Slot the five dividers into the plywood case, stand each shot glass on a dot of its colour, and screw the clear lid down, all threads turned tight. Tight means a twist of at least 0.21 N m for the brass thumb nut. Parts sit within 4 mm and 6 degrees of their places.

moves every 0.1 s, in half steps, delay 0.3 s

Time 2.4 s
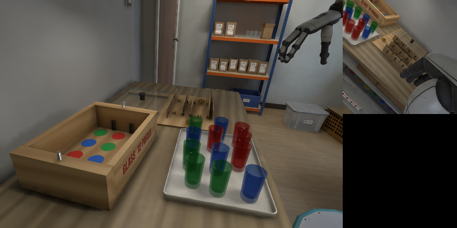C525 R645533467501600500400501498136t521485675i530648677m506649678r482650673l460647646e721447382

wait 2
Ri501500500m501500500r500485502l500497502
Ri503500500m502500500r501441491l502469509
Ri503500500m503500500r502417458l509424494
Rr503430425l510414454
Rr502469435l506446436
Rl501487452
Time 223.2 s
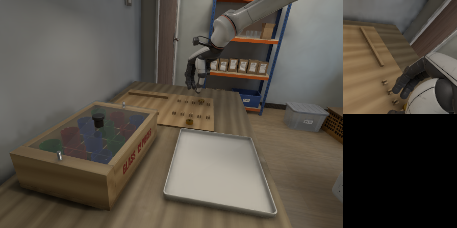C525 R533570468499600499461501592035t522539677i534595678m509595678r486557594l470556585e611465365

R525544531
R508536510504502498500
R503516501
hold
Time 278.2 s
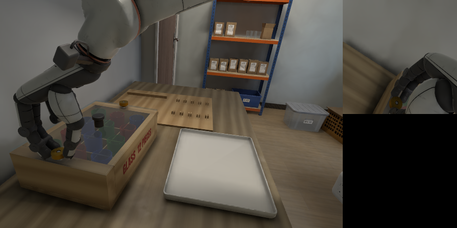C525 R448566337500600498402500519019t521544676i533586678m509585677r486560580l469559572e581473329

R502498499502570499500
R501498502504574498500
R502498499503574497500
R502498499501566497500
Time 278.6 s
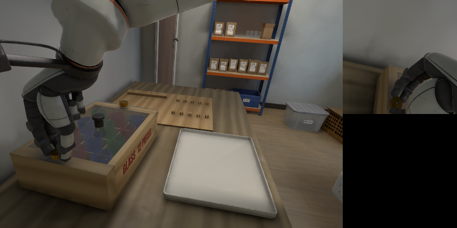C525 R448566337499600498419501559019t520544676i534586678m509585677r486560580l469559572e579475323

R501498502501554497500
R500498500501546497500
R503500501501536497500
R503500501501524497500t503509498i499497499m500496499
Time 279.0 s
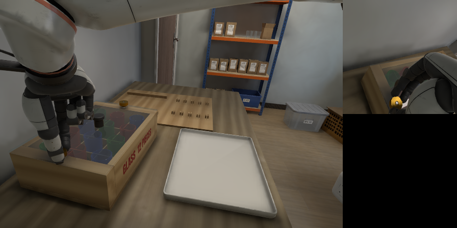C525 R448566337499600499465500594020t520544676i533585677m509585677r486560580l469559572e570488317

R503500501499512498500t501502500i500499500m500499500
Rt501499500i500501500m500501500
Rt501499500i500502500
Rt501498500i500502500m500502500
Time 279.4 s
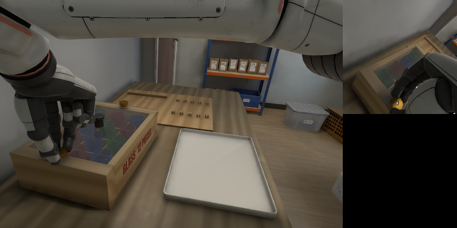C525 R448566337499600500487500599020t519544676i533585677m509585677r486560580l469559572e561505315

Rt501498500i500503500m500503500
Rt500497500i500503500m500503500
Rt500499500
Rt501500500i500503500m500504500r501497504l499499502
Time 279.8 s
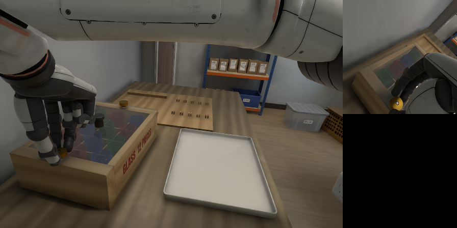C525 R448566337500600500489500599025t520541676i534587678m509587678r486560580l469559572e560507315

Rr501498509l500497508
R503498501500498500500t501499500i500504500m500504500r501500507l500498505
R503496501500492500500r499499504l502497505
R503496501501482502500r499500503l502498504
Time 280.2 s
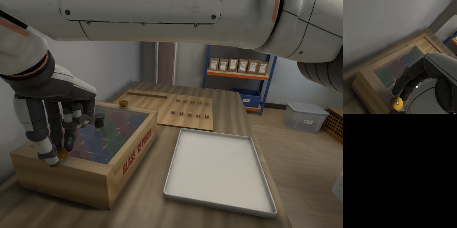C525 R448566337500600500489500599030t520540676i533591678m509591677r486558582l468558574e560507315

R503496503501468502500
R503498503500460500500r500500503
R503498501501452502500r500500503l500500502
R503498501499440503500r500500503
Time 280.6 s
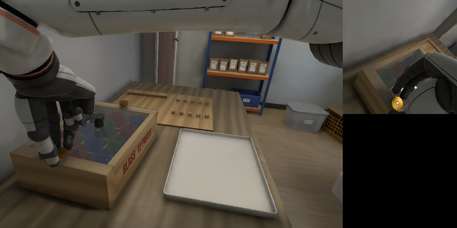C525 R448566337500600500479500598034t521539676i534594678m509594678r486557589l470555581e563501315

R503496501499432503500r500500502l500501502
R503496503499426503500
R503496501499426503500
R503496501499434503500
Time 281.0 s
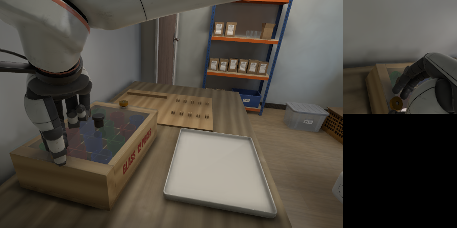C525 R448566337501600500447500585034t521539676i533594678m509594678r486558593l470554583e572484318

R501496502499440503500
R502496504497446503500
R502496504496454502500
R502498504498458501500
